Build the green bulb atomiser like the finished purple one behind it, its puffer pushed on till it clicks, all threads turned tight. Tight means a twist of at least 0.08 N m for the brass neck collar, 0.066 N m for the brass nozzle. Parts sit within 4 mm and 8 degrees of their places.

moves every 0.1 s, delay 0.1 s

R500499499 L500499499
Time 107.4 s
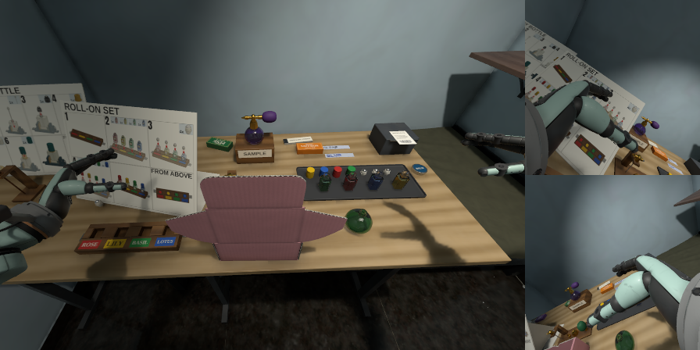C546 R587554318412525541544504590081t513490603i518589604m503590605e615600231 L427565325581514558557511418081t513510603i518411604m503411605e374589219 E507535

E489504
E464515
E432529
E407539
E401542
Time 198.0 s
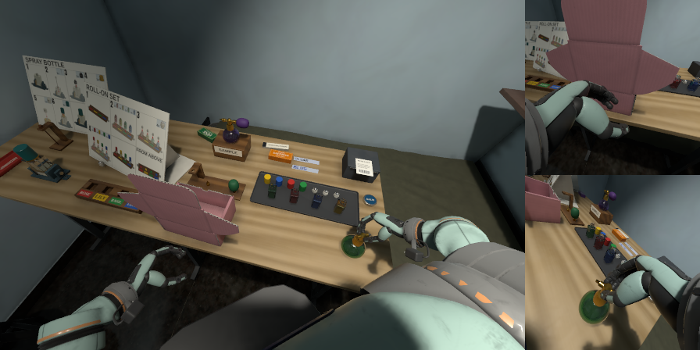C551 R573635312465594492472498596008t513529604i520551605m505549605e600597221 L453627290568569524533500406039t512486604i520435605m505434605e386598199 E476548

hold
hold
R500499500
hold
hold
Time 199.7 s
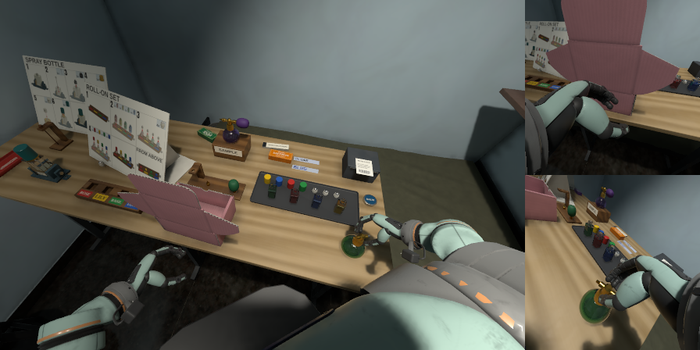C551 R573636312465594493475498597025t513521604i520558605m505558605e598598220 L453627290568569524533500406039t512486604i520435605m505434605e386598199 E476548

hold
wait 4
R502494500
R505486501m501501500
R500479505
R490475513500499501500
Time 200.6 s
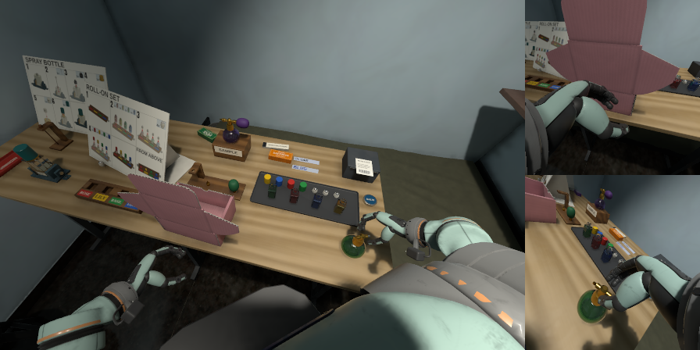C551 R574633312466594493475498597027t513519604i520559605m505559605e600596221 L454627290568569524533500406039t512486604i520435605m505434605e386598199 E476548

R476479521499498502500e515505531
R461486528498497502500e509515544
R452491532498496503500e504520553
R449492533499496503500e498520556
R448493532499497503500e492519557
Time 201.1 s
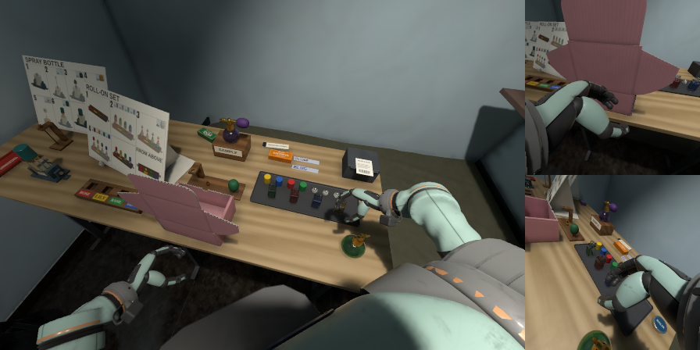C551 R555624325463592488470500595028t513519604i520559605m506560605e606600240 L453627290568570524533500406039t512486604i520435605m505434605e386598199 E476548

R448493530499498502500e486518557
R448495529500498502500e478518555
R447497529500499501500e471517552
R446499528e465515549
R446500526501501499500e459514544
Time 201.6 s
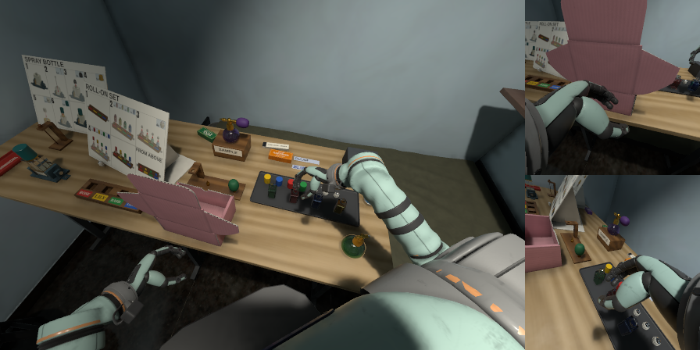C551 R527623342461591485467501594028t513519604i520559605m506560605e597609271 L454627290568570524533500406039t512486604i520435605m505434605e386598199 E476548

R445502524502502497500e454512539
R444504523502503497500e451509534
R444506522502503496500e448506530
R445507521502504496500
R445507521502504496500
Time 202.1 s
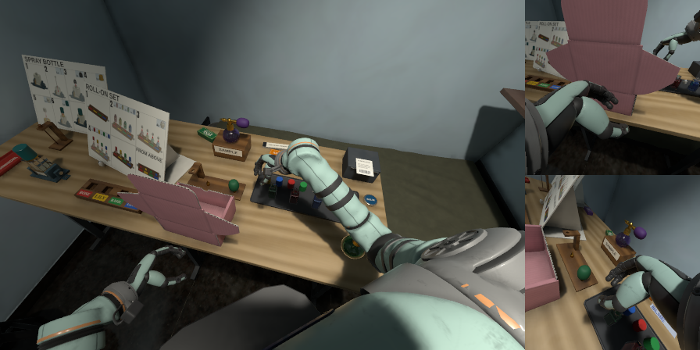C551 R497626356466593489471501596028t513519604i520559605m506560605e573615292 L454627290568570524533500406039t512486604i520435605m505434605e386598198 E476548

R446508520502504495500
R449510519502504496500
R455513516502505496500
R462516513502505496500
R467517511502505497500e474487514
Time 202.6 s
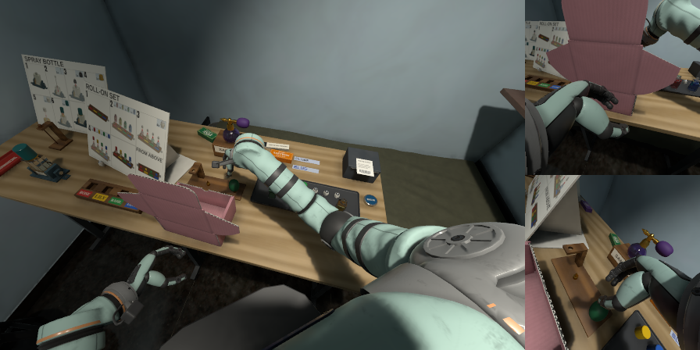C551 R471632367474596493479502598028t513519604i520559605m506560605e547611304 L454627289568569524533500406039t512486604i520435605m505434605e386598198 E476548

R475515509502504498500e482486515
R483511507501503499500e487488511
R490506503e492492507
R497502500e498496503
Re500499501
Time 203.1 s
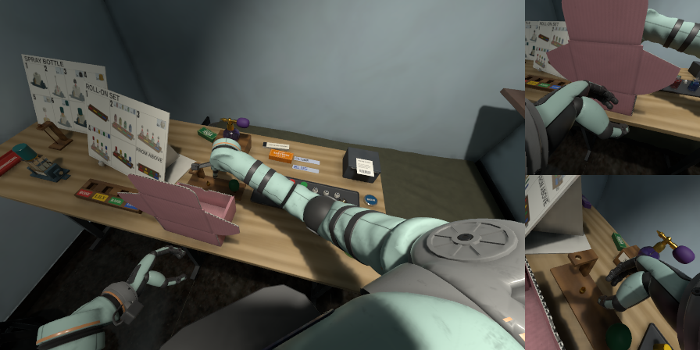C551 R461639372477597496485501599028t513519604i520559605m506560605e537605310 L454627289568569524533500406039t512486604i520435605m505434605e386598198 E476548

R501499499
hold
R498503500t500501500
R493510500t500505500i500498500m499498500
R489517500t500502500m500498500e493493506
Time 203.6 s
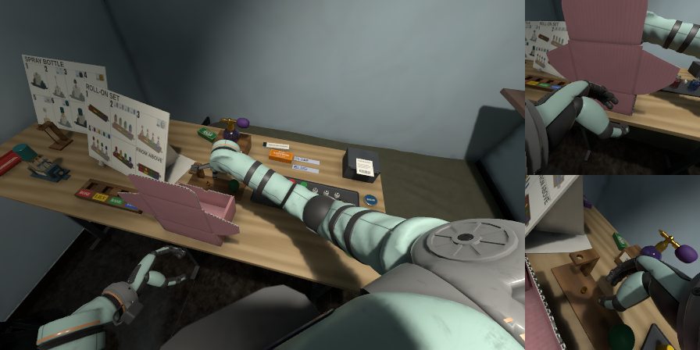C551 R459641372476597496485501599027t513520604i520559605m506560605e537604310 L454627289568569524533500406039t512486604i520435605m505434605e386598198 E476548

R486522500501501500500t500502500i500499500m500499500e490491507
R488523500t501507498i499496499m500496499
R490520500t500501500i499500500m500499500
R493516499t500505499i500498500m500498500
R497513499t499496501i501501501m500501501
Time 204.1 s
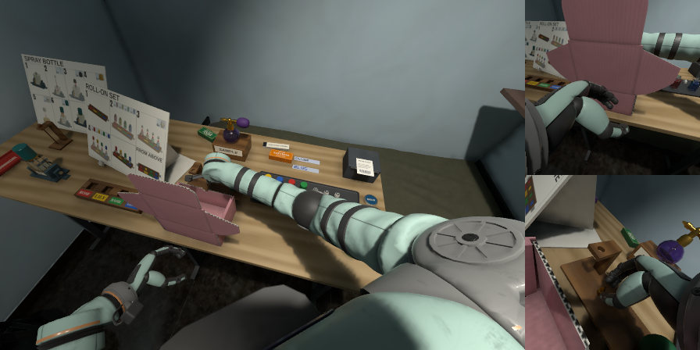C551 R453652372477597497486500599019t513525604i519556605m505557605e530601312 L454627289568569524533500406039t512486604i520435605m505434605e386598198 E476548

R499508498
Ri500501500
hold
hold
R500500500500499497500
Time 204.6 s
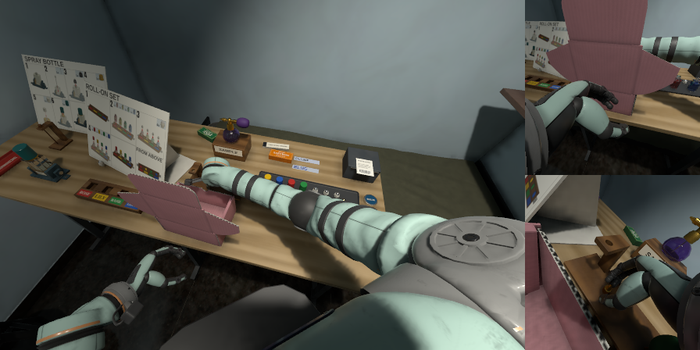C551 R452655372476597497486500599022t512522604i520557605m505557605e528601311 L454627289568569524533500406039t512486604i520435605m505434605e386598198 E476548

R500499500500499494500
R500499499500500495500
R501499499
hold
Rm500501501
hold
R501498500
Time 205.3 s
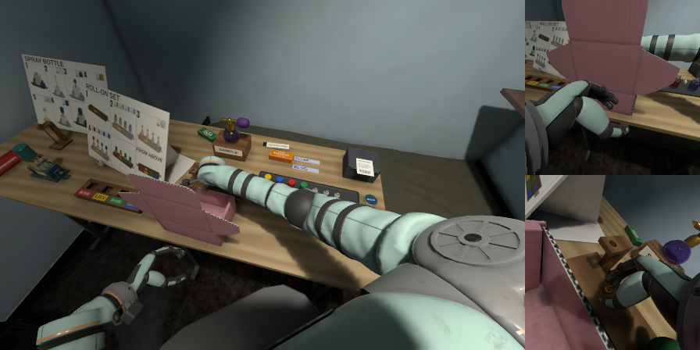C551 R452655372483598497485500599022t512522604i520557605m505557605e526599311 L454627289568569524533500406039t512486604i520435605m505434605e386598198 E476548

Rm500501501
hold
R501498499m500502501
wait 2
Rm500501500
hold
R502499500
R503499499
Rm500501500
hold
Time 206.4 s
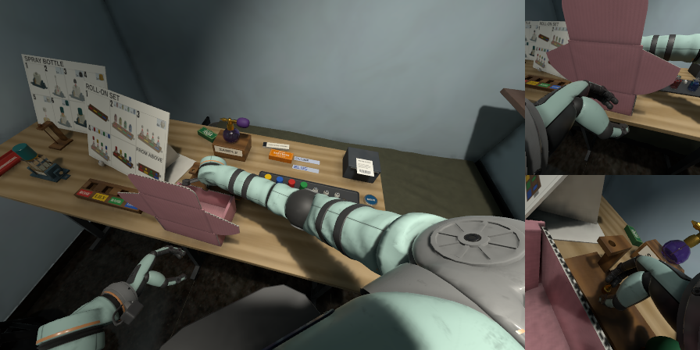C551 R452655372483598497485500599023t512522604i520557605m505558606e526600311 L454627289568569524533500406039t512486604i520435605m505434605e386598198 E476548

hold
Rt500505500i500496500m500495500
hold
Ri500496500m500494500
Rt500504500i500496500m500494500
Rt500504500i500496500m500494500
Rt500504500i500496500m500494500
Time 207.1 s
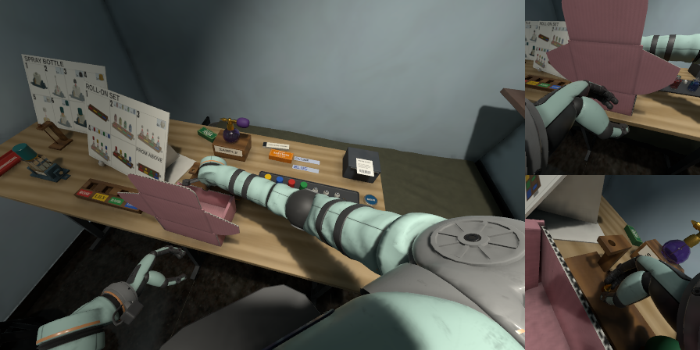C551 R452655372483598497485500599013t512527604i520553605m505552606e526600311 L454627289568569524533500406039t512486604i520435605m505434605e386598198 E476548

Rt500504500i500495500m500494500
Rt500501500i500499500m500498500
Rt501505498i499498499m500498498
Rt501510496i499497498m499497497
Rt501513495i499495498m499495497
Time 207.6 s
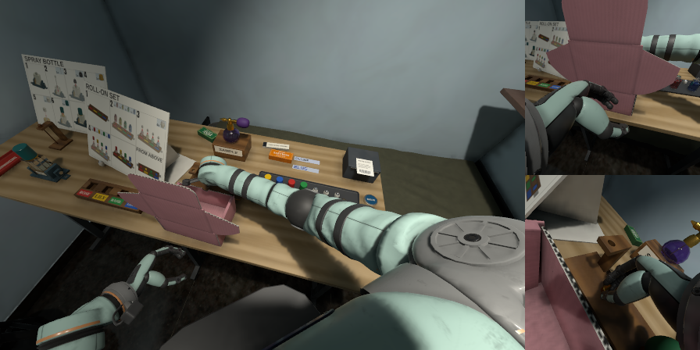C551 R452655372483598497485500599007t513528605i520549605m506547606e526600311 L454627289568569524533500406039t512486604i520435605m505434605e386598198 E476548

R501498500t501510497m500496498
R503493500
R505484500
R509474498500499502500
R515465496500497503500
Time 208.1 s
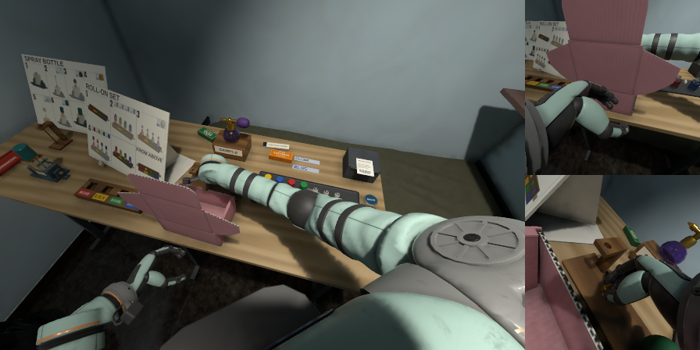C551 R453652372483598497485500599005t513531604i520550605m506547605e528600311 L454627289568569524533500406039t512486604i520435605m505434605e386598198 E476548

R519460494499496505500t501510497i499493498m499495498e530506504
R521458492499495506500e531504504
R528463488499492505500e535506501
R538472483498489505500m500496498e545507497
R546482479498487504500e553507494
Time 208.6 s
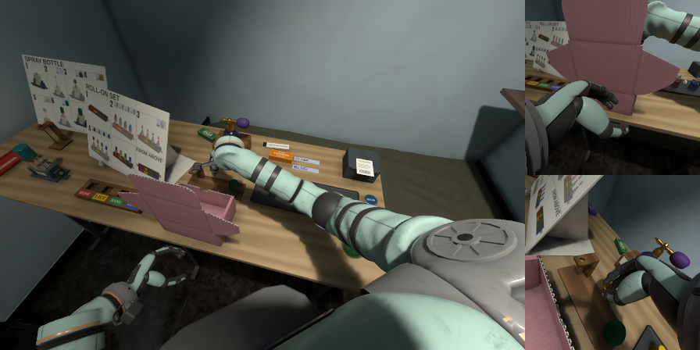C551 R463633368475597495476499597004t513531604i521550605m505546605e545604312 L454627289568569524533500406039t512486604i520435605m505434605e386598198 E476548

R551490475498485503500t501510496i498492497m500497499e558504490
R553496473498485502500e560500486
R553498472499485502500
R552501471499485501500
R551504471500485499500
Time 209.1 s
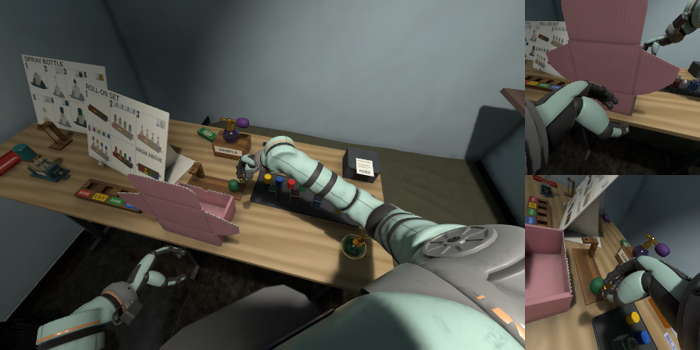C551 R490628354472595486452499588003t513532604i521550605m505545604e576606305 L454627289568569524533500406039t512486604i520435605m505434605e386598198 E476548

R550507470501486498500
R549510469501487497500e547484469
R548511468502487496500e543482466
R548512468503488496500e541478464
R548513468503488496500e538475464
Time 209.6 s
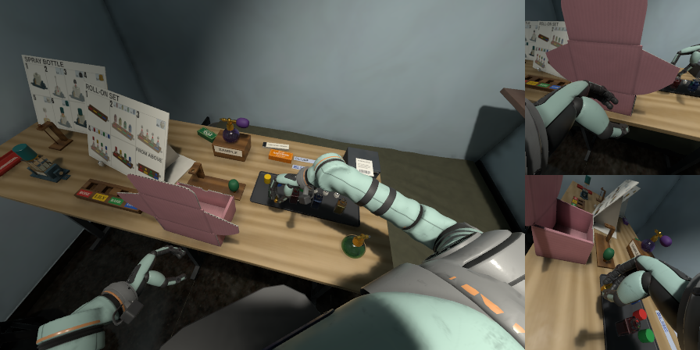C551 R517632338480596483431498573003t512532604i521550605m505545604e603598289 L454627290568569524533500406039t512486604i520435605m505434605e386598198 E476548

R547514469503488496500e533473464
R541518473503490497500t501510497i497491497m500498500
R532523479502493497500
R523527486501496498500
R514528491500498499500
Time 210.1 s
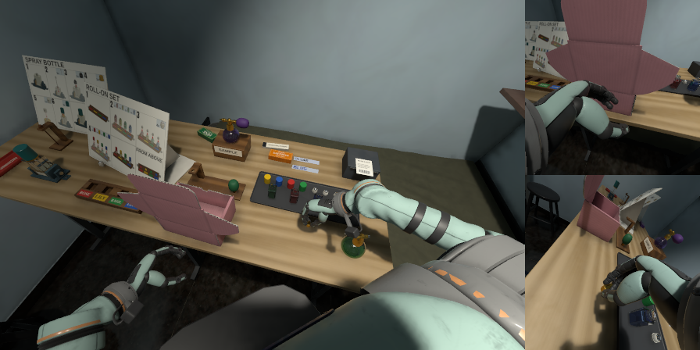C551 R539642323489598486419499558003t512531604i520550605m505545605e618586270 L453627290568569524533500406039t512486604i520435605m505434605e385598199 E476548

R508524495
R505517498t501509497i499492497m500499499
R503510498t501507498m500500499
R501504499
Re498504498
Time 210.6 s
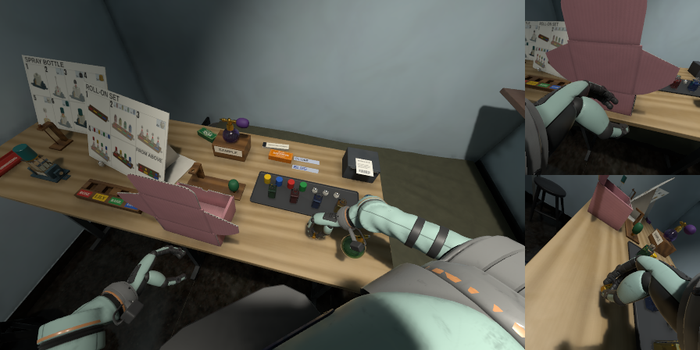C551 R544654320489598486418499557004t512531604i520550605m505545605e617589265 L453627290568569524533500406039t512486604i520435605m505434605e386598199 E476548

hold
hold
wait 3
R499498500t502509497
hold
Ri498492497
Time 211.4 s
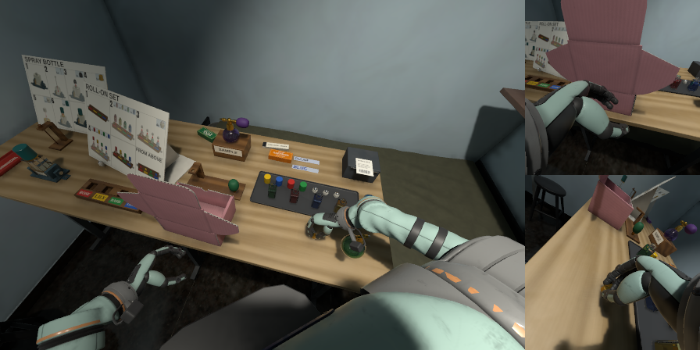C551 R544654321490598486418500557004t512531604i521549605m505546605e617590265 L454627290568569524533500406039t512486604i520435605m505434605e386598199 E476548

R499499499
Rt502509497
Rt502510497
R499500499503504499500i498491497
R499502498506508498500
R499503497507510497500m500498500
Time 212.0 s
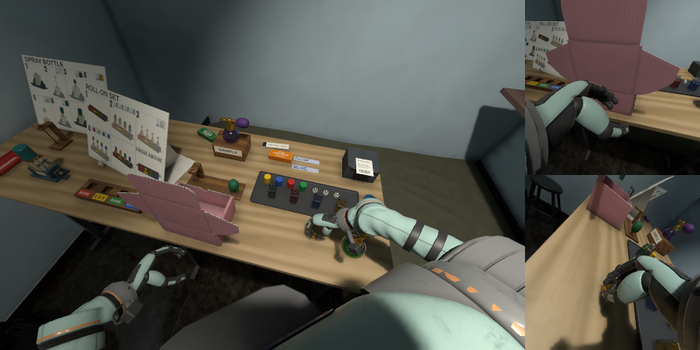C551 R544655320490599489420499560004t512531604i521549605m505546605e616591263 L454627290568569524533500406039t512486604i520435605m505434605e386598198 E476548

R498503497507510497500
R498503499506507498500
R499503499503504499500
hold
hold
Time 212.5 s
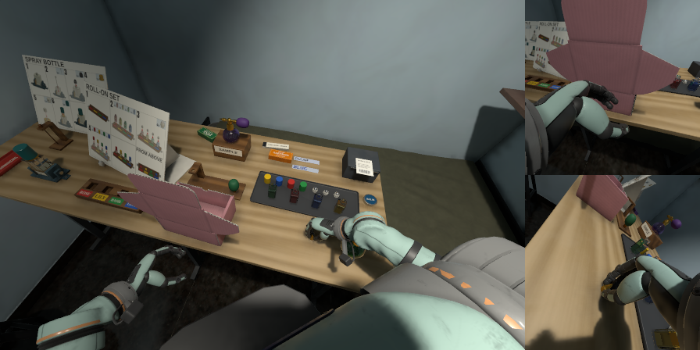C551 R543657320493600499429495570003t512531604i521549605m505545605e611598252 L454627290568569524533500406039t512486604i520435605m505434605e386598199 E476548

hold
hold
Rt502508497i498493497m500499499
Rt501503499i499497499m500499500
Rt500499500i500501500m500501500
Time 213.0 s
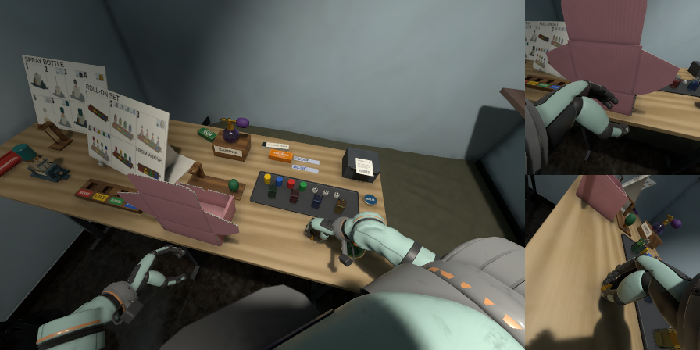C551 R543657320493600499429495570004t512531604i521550605m505545605e611598252 L454627290568569524533500406039t512486604i520435605m505434605e386598199 E476548

Rt500499500i500501500m500502500
Rt500498500i500502500m500503500
Rt500498500i500502500m500503500
Rt500494500i500505500m500508500
Rt500489500i500510500m500513500
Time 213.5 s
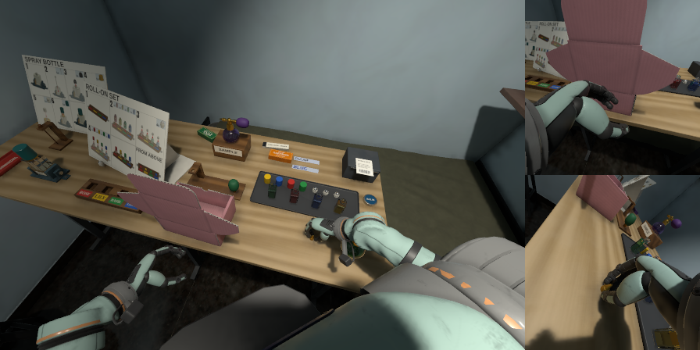C551 R543657320493600499429495570010t512528604i521552606m505548605e611598252 L454627290568569524533500406039t512486604i520435605m505434605e386598199 E476548

Rt500485500i499514500m500517500
Rt501482500i499517500m500518500
Rt501481500i499518500m500518500
Rt500484500i500515500m500516500
hold
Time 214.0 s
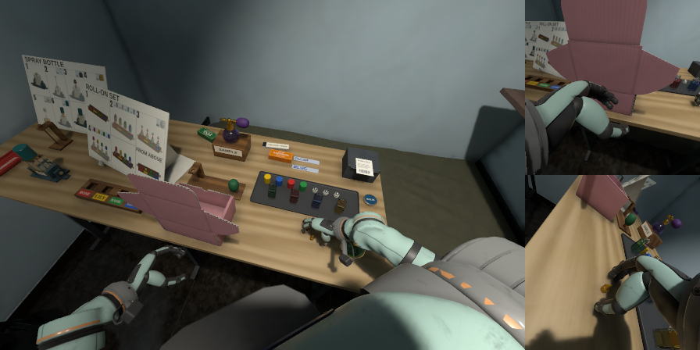C551 R543657320493600499429495570055t513506605i520575606m505573605e611598252 L454627290568569524533500406039t512486604i520435605m505434605e386598199 E476548

hold
Rt500498500
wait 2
R500498500
R500496500
R499489500
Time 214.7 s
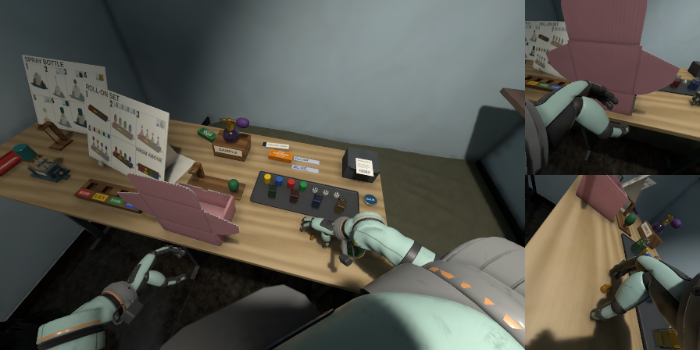C551 R543657320493600499429495570070t512498605i520581606m505581605e611598252 L454627290568569524533500406039t512486604i520435605m505434605e386598199 E476548

R499481500
R497472502
R493466505498500502500
R482465514493499505500
R471466522490498507500e497498552
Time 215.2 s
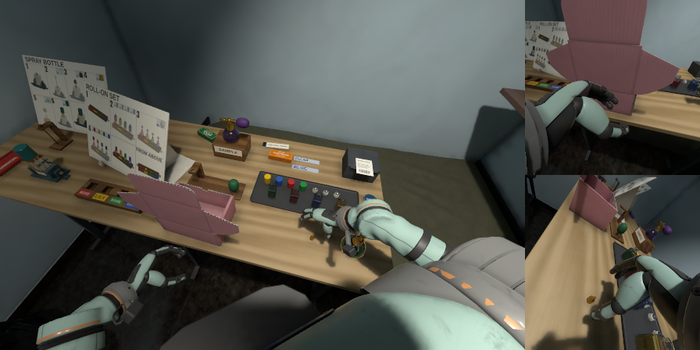C551 R541644322491600497429496570070t512498605i520581606m505581605e614595255 L454627290568569524533500406039t512486604i520435605m505434605e386598199 E476548

R464469528489498507500e489502559
R461472530490498506500e481503559
R458478531493498504500e473506555
R455484531e466509551
R453489530501500500500e460511546
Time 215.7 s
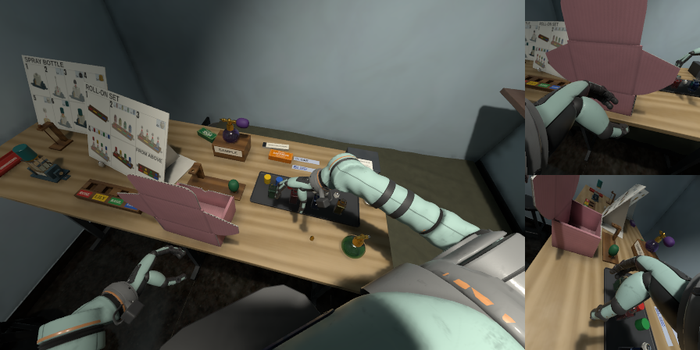C551 R520630337482596480426500568070t512498605i520581606m505581605e606596285 L454627290568570524533500406039t512486604i520435605m505434605e386598198 E476548

R452492530503500498500e455511540
R453495530505500497500
R454497528506501496500
R457500525507501495500
R459501522508501494500
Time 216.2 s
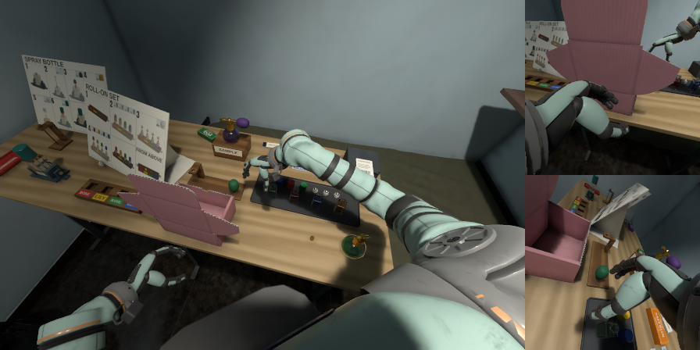C551 R495628354488598485426501568070t512498605i520581606m505581605e582600308 L454627289568569524533500406039t512486604i520435605m505434605e386598198 E476548

R462503519509502493500
R467504516509502493500
R476504511507502495500
R486503506506501497500
R494501502
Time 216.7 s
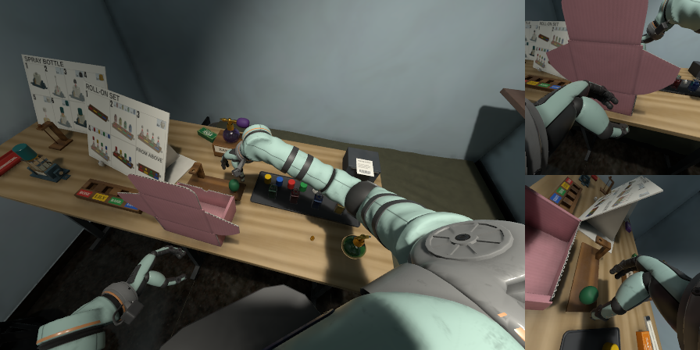C551 R478630364499600498429501570070t512498605i520581606m505581605e562599317 L454627289568569524533500406039t512486604i520435605m505434605e386598198 E476548

hold
hold
R501499499500500500500
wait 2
Rt500499500i500501500
Rt500496500i499504500m500503500
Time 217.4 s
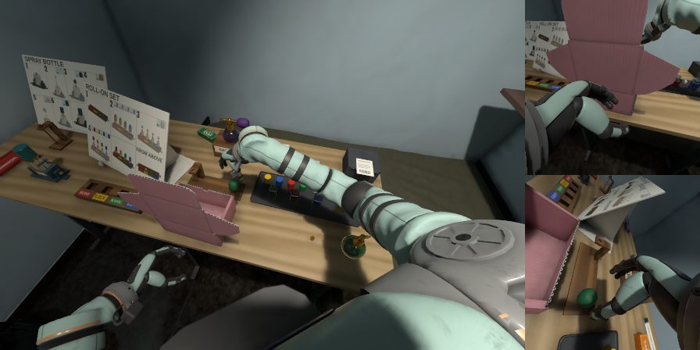C551 R477630365500600500429500570070t512498605i520581606m505581605e559599317 L454627289568569524533500406039t512486604i520435605m505434605e386598198 E476548

Rt500494499i498507499m499506500
Rt501493499i498506499m499508500
Ri498504499
Rm499504500
hold
hold
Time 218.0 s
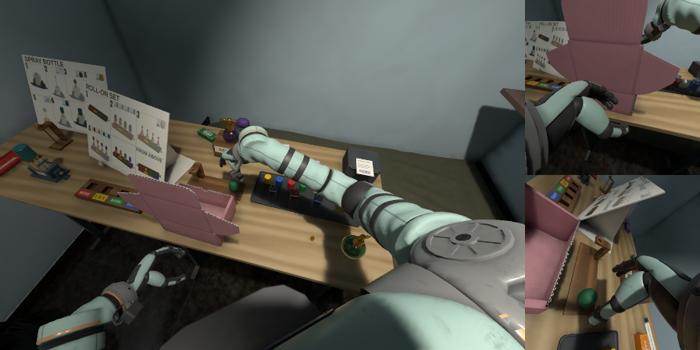C551 R477630365500600500429500570081t513490603i518589604m504589605e559599317 L454627289568569524533500406039t512486604i520435605m505434605e386598198 E476548

R500506499t500502501i500495501m500497500
R500514499t500507501i500489501m500492500
R501520499t500511501i500486501m500488500
R501524499t500511501i500488500m500488500
R501522499t500509500i500496500m500488500
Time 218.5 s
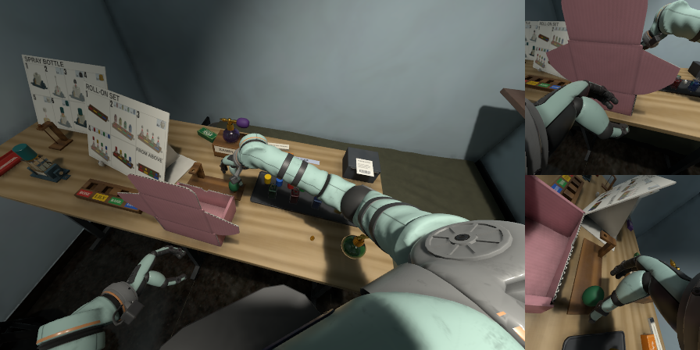C551 R477638365500600500428500570069t513497604i517577605m503580605e559601315 L454627289568569524533500406039t512486604i520435605m505434605e386598198 E476548

R501518499t500506499i500496500m500495500
R501513499t499504498i500497500m500495500
R501509499t499497500i500498500m500498500
R501504499t500503501i500494500m500495500
R501500499500501499500t500501500i501500500m500500499
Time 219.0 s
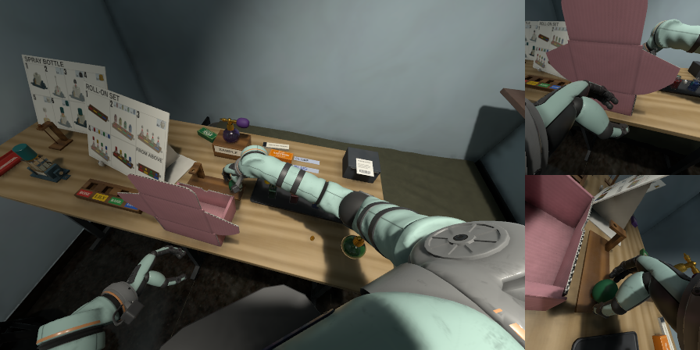C551 R477646364500600500429500570054t512504605i517571605m503571605e558604313 L454627289568569524533500406039t512486604i520435605m505434605e386598198 E476548

Rt500506500i500498500m500499500
Rt500509499i500497500m500499500
Rt500499499i500498500
Rt500502500i500495500m500495500
Rt500504500i500495500m500495500
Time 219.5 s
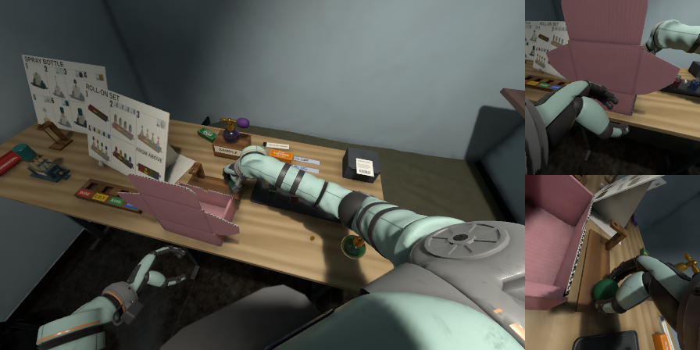C551 R477646364501600500429501571045t513510604i518567605m503569605e558604313 L454627289568569524533500406039t512486604i520435605m505434605e386598198 E476548

Rt500505500i500495500m500495500
Rt500504500i500495500m500495500
Rt500504500i500494500m500495500
Rt500504500i500494500m500495500
Rt500501500i500499500m500495500
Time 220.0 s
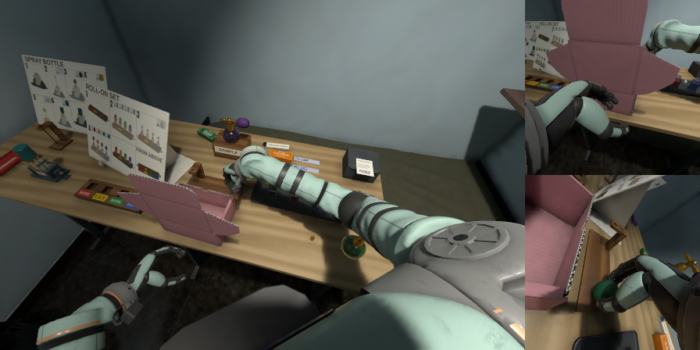C551 R477646364501600500429501571033t513515605i518560606m504561605e558604313 L454627289568569524533500406039t512486604i520435605m505434605e386598198 E476548

Rt500499500m500495500
Rt500506499i500494499m500499500
Rt501518496i500488497m500497498
Rt502522495i500486496m500496498
R501497499m500495498
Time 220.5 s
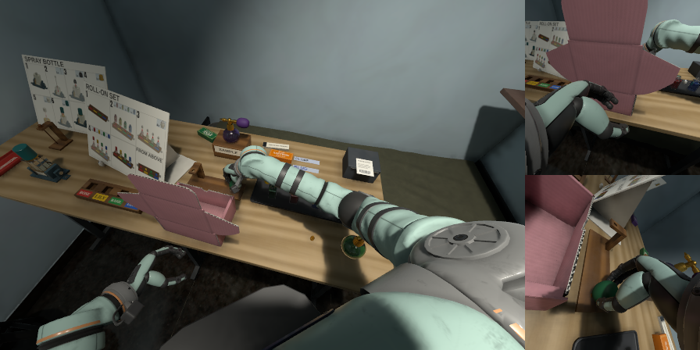C551 R477646364501600500429501571029t512516604i518557605m503558605e558604313 L454627289568569524533500406039t512486604i520435605m505434605e386598198 E476548

R501489499499500502500t502520495i499486496m500493498
R501479500498501503500
R501468500496503504500t502521495
R502461499493505505500i499485496
R507461495490506508500t503523494i499484495
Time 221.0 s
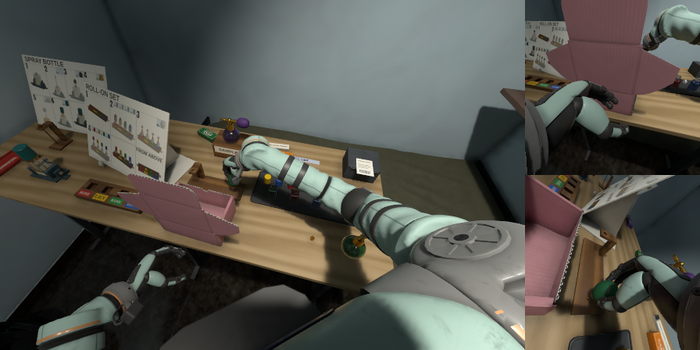C551 R477636364495600495431500573028t512516604i518557605m503558605e559602314 L454627289568569524533500406039t512486604i520435605m505434605e386598198 E476548

R511466490487508510500t503526492i499483494m501492497
R514474487485509512500t503527492i499482494
R516482485484510513500
R518488483484510512500m500491497
R518491482484509512500
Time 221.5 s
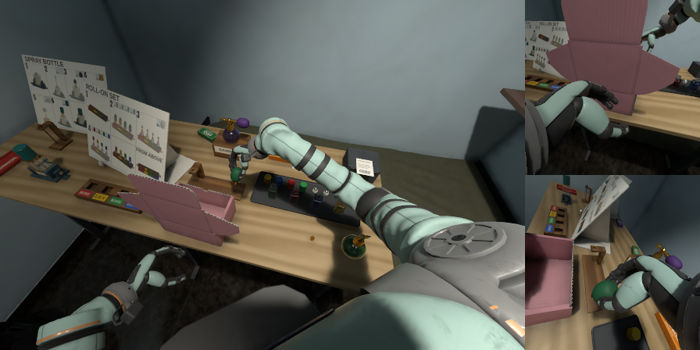C551 R483622357472592473444507582028t512517604i518557606m504558605e568601314 L454627289568569524533500406039t512486604i520435605m505434605e386598198 E476548

R518491482484509513500
R517491482484510513500e520509480
R517492483485510512500e518509479
R516493483486509511500e518507480
R512494487489506509500e514505484
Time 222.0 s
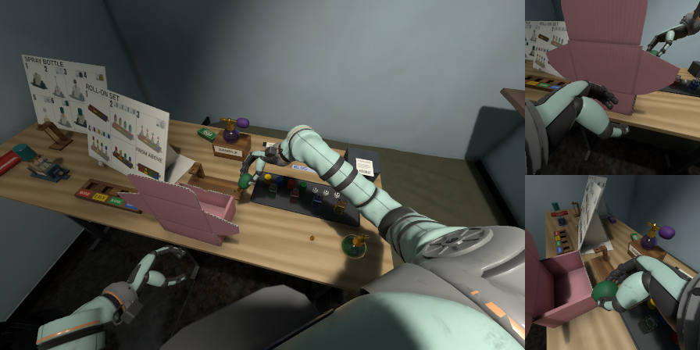C551 R491617348446572457456520588028t512517605i518557606m503558605e579605304 L454627289568569524533500406039t512486604i520435605m505434605e386598198 E476548

R508496491492504506500
R504498495
hold
R500498499
R500498499500500500500
hold
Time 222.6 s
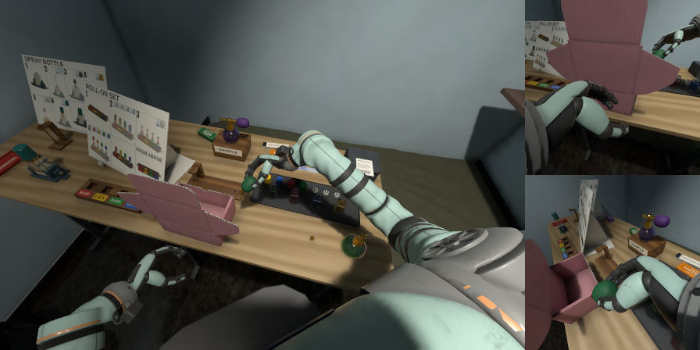C551 R494615344439564453459525588028t512517605i518557606m503558605e584606298 L454627289568569524533500406039t512486604i520435605m505434605e386598198 E476548

B497495498
B492487494
B486479489
Rt504527492 B480471485
B475463482
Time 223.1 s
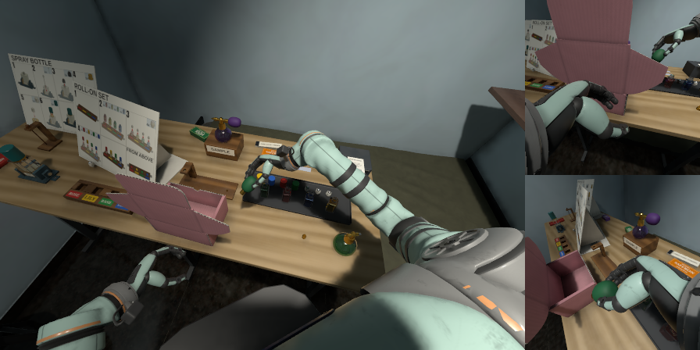C551 R495615344439564453460525588028t512517605i518557606m503558605e584606299 L455627289568569524533499406039t512486604i520435605m505434605e387598197 E476548

B471456479
B468451476
B465448474
B463446473
B462445472
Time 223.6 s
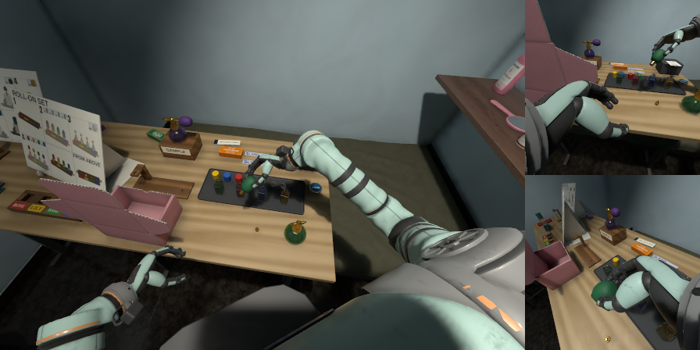C551 R494615344439564453459525588028t513516605i518557606m503558605e580606299 L454627289568569524533500406039t512486604i520435605m505434605e383598197 E476548

B463446473
B465448474
B468452476
B471457478
B475463482
